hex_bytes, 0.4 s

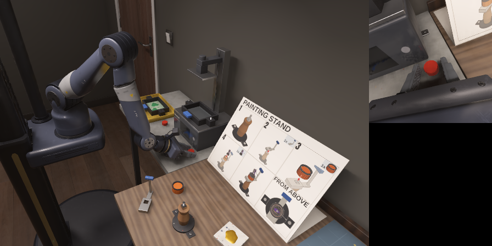R 37 679 829, 78 52 35, 41 0 -91, 44. Base. Camera 699, 1 54 84, 100 -2 0

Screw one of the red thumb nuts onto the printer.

7F97FB8047EB8057FC9A0800800800
